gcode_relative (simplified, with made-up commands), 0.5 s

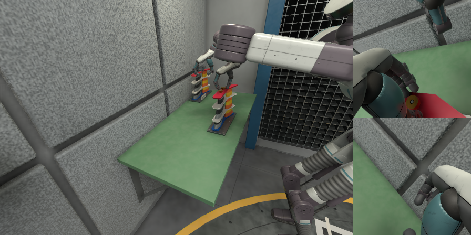R 713 -298 1123, -1 0 -100, 99 17 -1, 31, tips 24 22 136, 24 94 138, 9 54 93. L 571 -214 1070, 1 0 -100, -93 -36 -1, 34, tips 21 -30 153, 34 -85 154, 9 -85 155. Base. Camera 545 825 1422, 29 -82 -49, -95 -29 -8

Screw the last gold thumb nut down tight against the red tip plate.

T2 G91 G1 X0.0 Y0.0 Z0.0 A0.0 B0.0 C0.0 S18.9
T2 M100 (thumb) 0.0 -8.3 -0.1
T2 M100 (index) -0.4 7.6 -0.8
T2 M100 (middle) 0.0 8.6 0.0
